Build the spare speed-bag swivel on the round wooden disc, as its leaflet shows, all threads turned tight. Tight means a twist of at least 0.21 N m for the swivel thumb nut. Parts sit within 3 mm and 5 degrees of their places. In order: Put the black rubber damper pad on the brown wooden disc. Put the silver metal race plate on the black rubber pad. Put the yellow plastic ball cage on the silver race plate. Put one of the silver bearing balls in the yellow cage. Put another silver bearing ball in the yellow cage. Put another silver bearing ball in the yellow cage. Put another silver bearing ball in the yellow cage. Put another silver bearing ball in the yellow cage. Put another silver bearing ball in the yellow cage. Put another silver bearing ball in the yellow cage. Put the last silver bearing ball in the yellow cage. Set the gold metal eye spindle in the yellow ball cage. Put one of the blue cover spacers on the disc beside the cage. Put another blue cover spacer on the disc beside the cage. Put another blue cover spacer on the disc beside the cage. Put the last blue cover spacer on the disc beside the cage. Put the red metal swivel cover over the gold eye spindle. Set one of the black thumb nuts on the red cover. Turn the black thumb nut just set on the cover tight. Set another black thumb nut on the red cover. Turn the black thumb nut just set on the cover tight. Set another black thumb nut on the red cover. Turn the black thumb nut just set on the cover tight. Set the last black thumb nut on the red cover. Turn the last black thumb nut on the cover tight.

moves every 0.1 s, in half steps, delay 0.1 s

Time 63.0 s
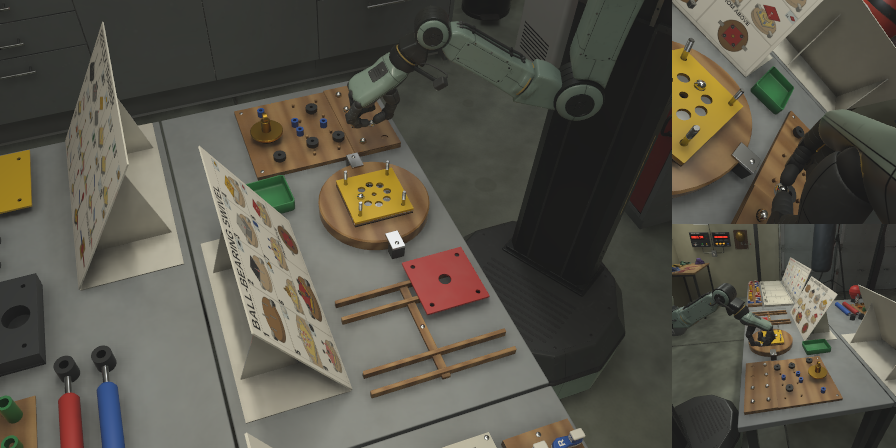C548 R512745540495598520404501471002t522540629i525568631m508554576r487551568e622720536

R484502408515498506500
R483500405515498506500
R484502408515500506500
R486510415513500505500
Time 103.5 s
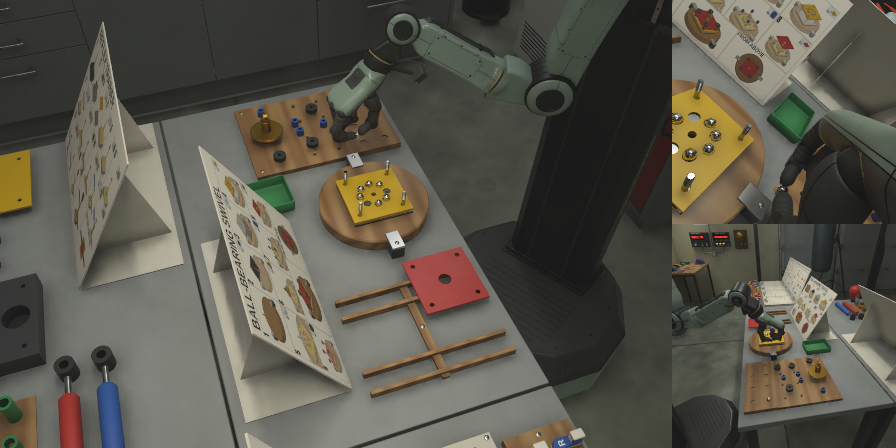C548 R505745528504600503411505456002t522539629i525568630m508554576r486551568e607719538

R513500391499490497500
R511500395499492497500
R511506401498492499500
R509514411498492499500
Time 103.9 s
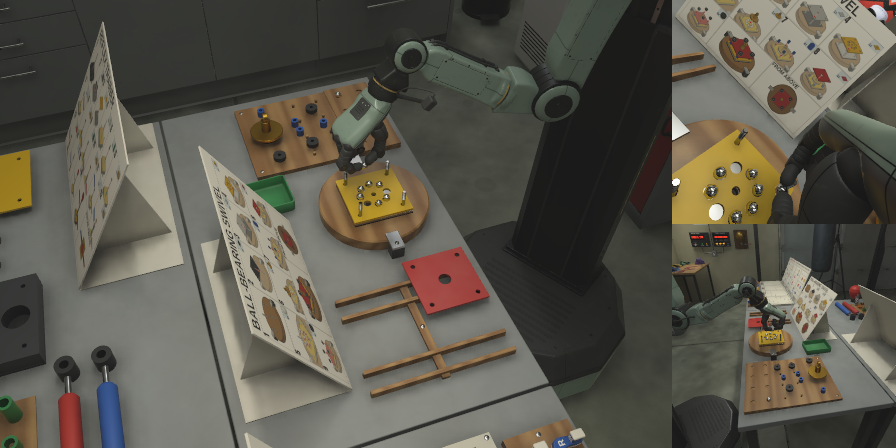C548 R508746504505600504414507450002t522539629i525568630m508554576r486551568e607719534

R507534443498494499500
R504552474
R500554494
R500542500
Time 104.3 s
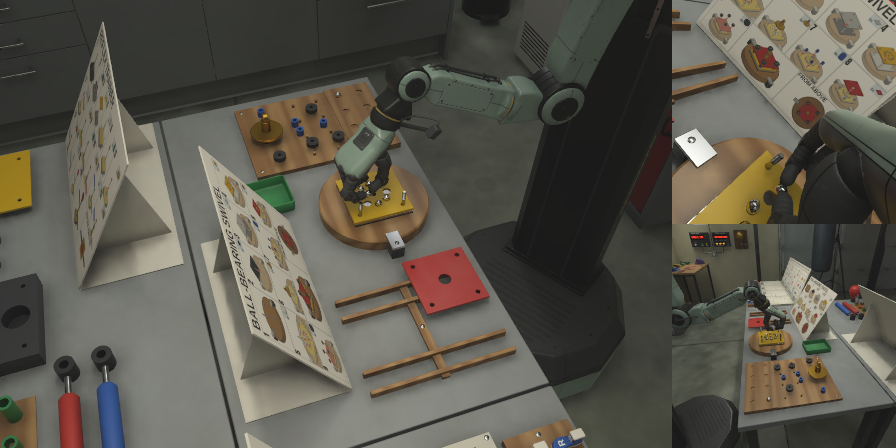C548 R509755496506600504415507447002t522539629i525568630m508554576r486551568e609719532

R499522502500500500500
Rt500505498i500495498m500500499r500501499
R500500500t500503499i500497499r500501500
Rm500500502r501500501
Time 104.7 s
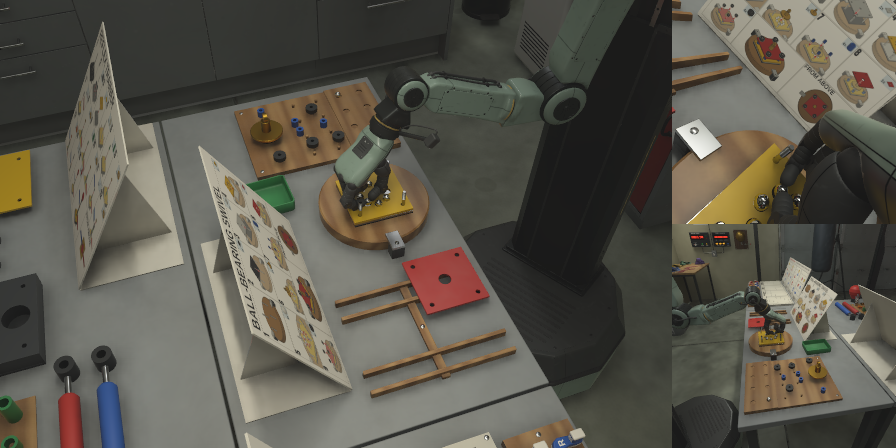C548 R509758496506600504415507447002t522539629i524568631m508554576r486552567e610719533

Rt500502500i500498499r500499502
Rt500501500i500499500m500500501r500499500
Rt500499500i500501500m500500498r499500499
Rm500500498
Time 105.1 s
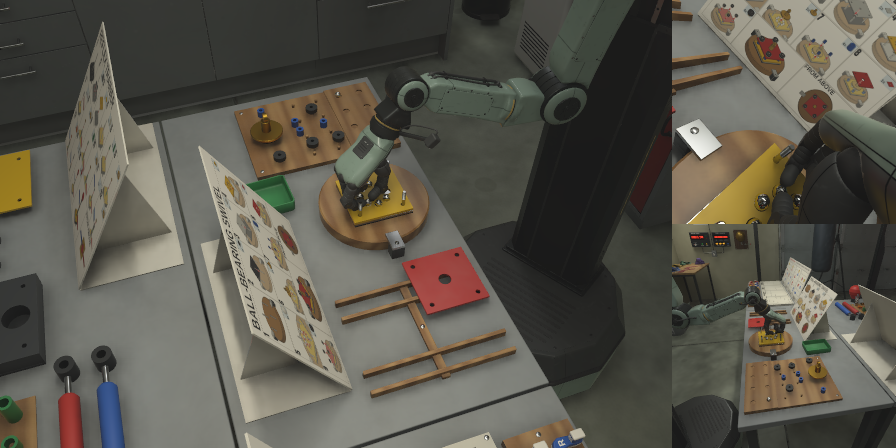C548 R509758496506600504415507447002t522539629i524568631m508554577r486551568e610719533

Rt500498500i500502500m500500499
Rt500496500i499507500m500499506r501498505
Rt500495500i499508500m500498509r501499506
Rt500497500m500498509r501499506
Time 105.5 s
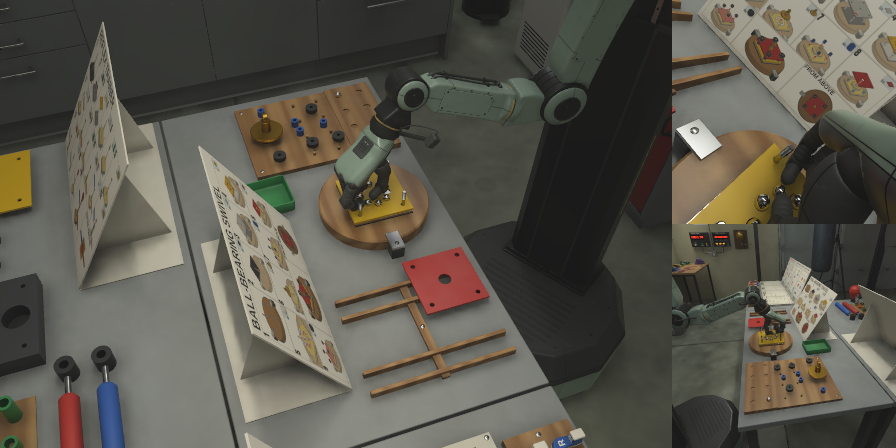C548 R509758496506600504415507447009t522535629i524574631m508552581r486550572e610719533

Rt501500500m500500507r500499507
Rt500501500m499501505
R500496500t500501500r500499504
R500476500r500500502
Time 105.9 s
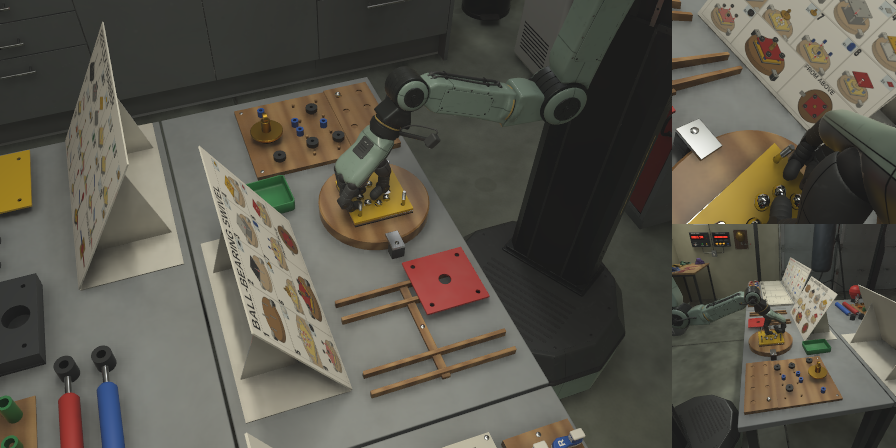C548 R509758496506600504415507447010t522535629i523577631m508552589r486549579e610719533

R500456504m500500501
R495444528500502500500
R491442557499504502500
R489464584499506502500
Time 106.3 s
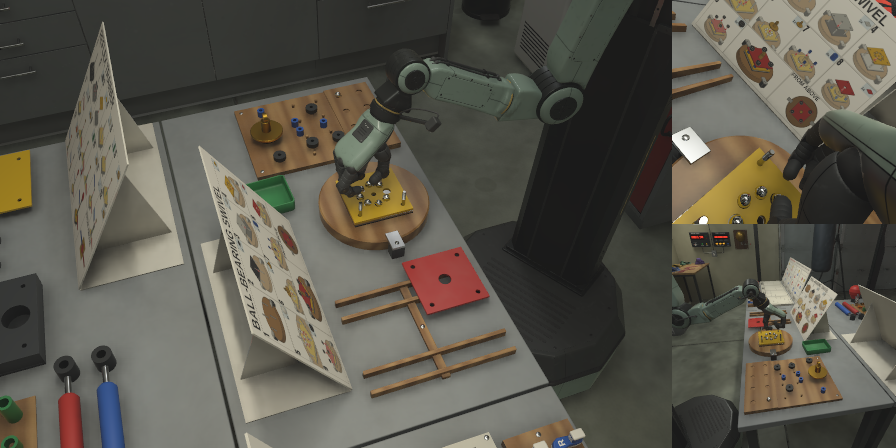C548 R508746502505600503414506449010t522535629i523577631m508552589r486549580e608719533

R486490602500508500500
R486500608498508499500
R486500608500508500500
R486500606501508503500
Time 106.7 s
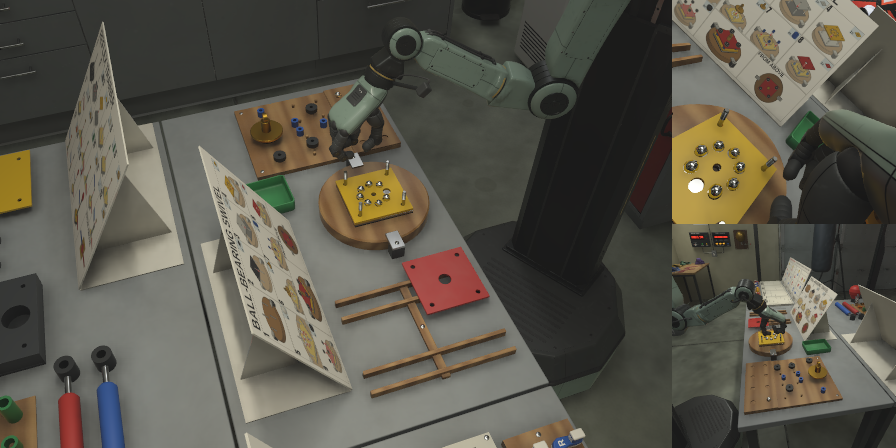C548 R505745526505600502411505454010t522535629i523577631m508552589r486549580e606718538

R486502606501508503500
R486500608502508501500
R484500607500508500500
R484502607499508502500
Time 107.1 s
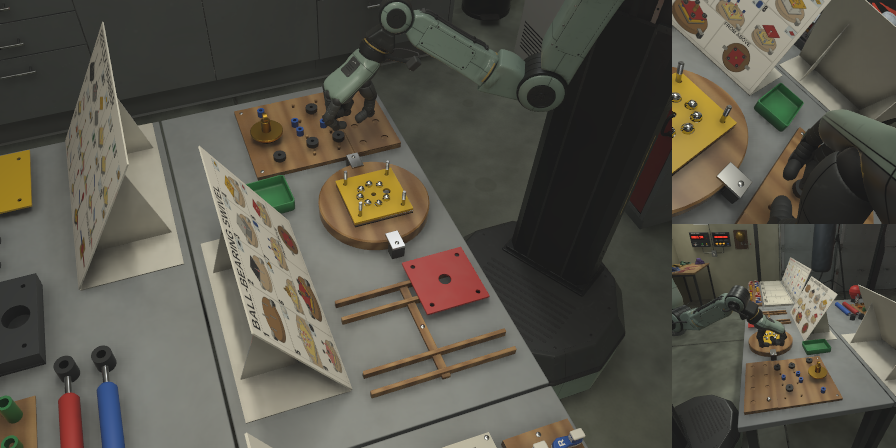C548 R502745550503600501409503459010t522535629i523577631m508552589r486549580e603717544

R484500607501508503500
R486498606501508503500
R486500606501508503500
R486504606502510501500
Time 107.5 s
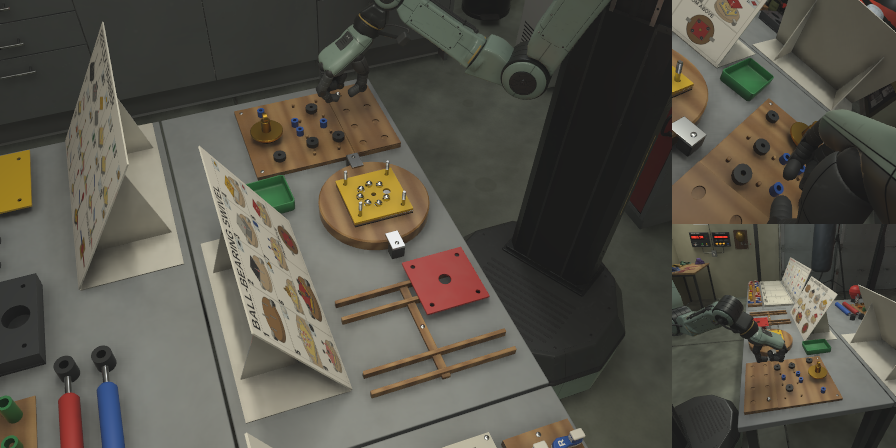C548 R499745574501600500406501465010t522535629i523577631m508552589r486549580e597715552

R487512604502510501500
R487534594501508503500
R489556577501506503500
R494560547
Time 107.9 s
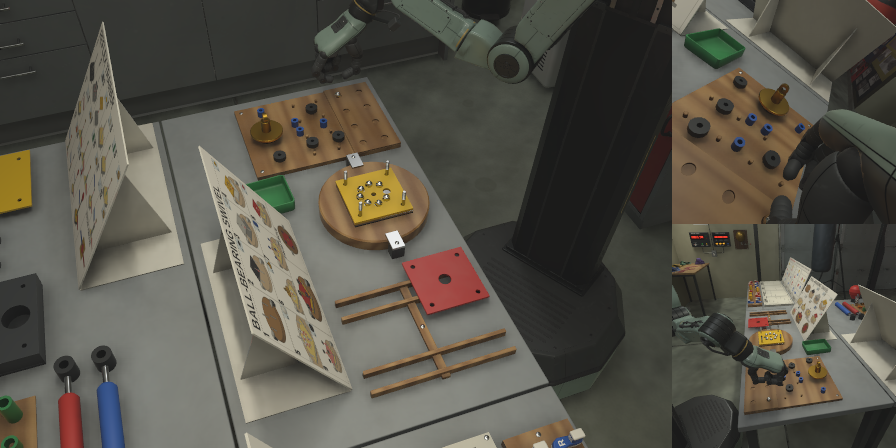C548 R496753595501600499405500470010t522535629i523577631m508552589r486549580e592711561

R497550518
R499530502
hold
hold
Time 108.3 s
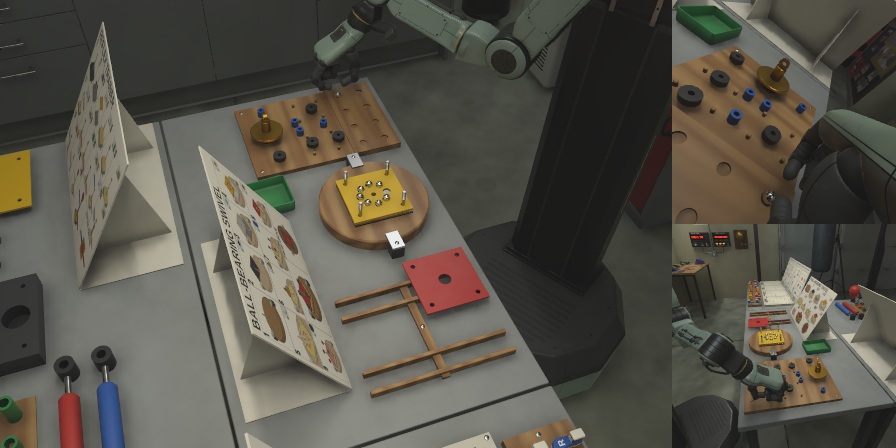C548 R496760598500600500404500471010t522535629i523577631m508552589r486549580e592711561

hold
R499512497
R499524497
R501528498
